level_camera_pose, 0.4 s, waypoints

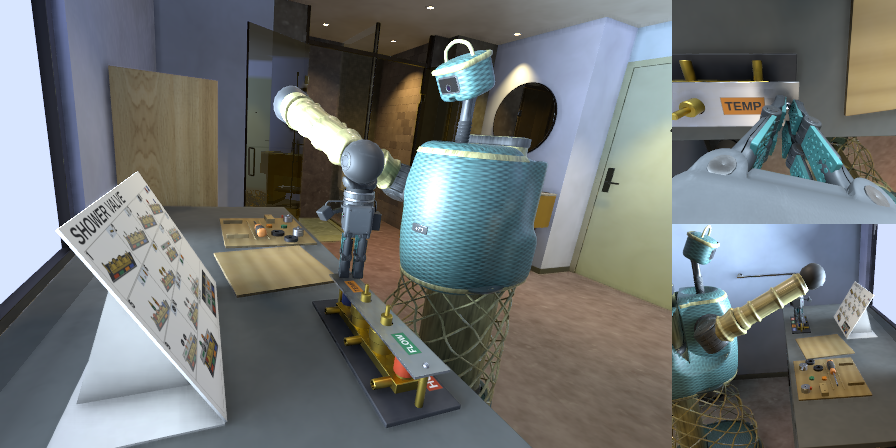R 58 275 678, 0 100 1, -6 -1 100, 7. Base. Camera 364, 2 25 97, 100 -9 0
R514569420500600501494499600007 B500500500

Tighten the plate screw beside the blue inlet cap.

R513569416501600501574499567001
